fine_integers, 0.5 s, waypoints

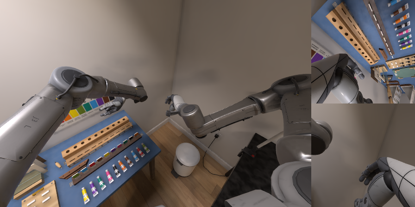R 595 -202 332, 47 24 -85, 87 -30 40, 42, tips 14 21 134, 26 79 135, 7 80 135, -11 44 71. L 632 165 336, -48 88 3, -37 -23 90, 35, tips 13 -14 134, 16 -83 136, 7 -47 80, -11 -43 71. Base. Head -13 42. Camera 139 -22 802, 72 -17 -67, -23 -97 0
59539,-20201,33206,23082,17945,8138,4214,1375,2135,13430,2586,7944,13505,702,7994,13518,-1070,4353,7095,63237,16532,33567,9962,-19219,-22289,3456,1260,-1402,13383,1626,-8253,13554,690,-4702,8011,-1077,-4341,7108,0,0,0,-2290,7346

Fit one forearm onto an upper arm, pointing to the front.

59542,-20182,33205,23078,17946,8132,4202,1356,2212,13368,2661,7994,13504,703,8024,13515,-1122,4348,7032,62344,21465,30382,15156,-16096,-21737,1921,1297,-2246,13391,1640,-7077,13459,691,-4704,8022,-1075,-4341,7118,-3,22,0,-2276,7341
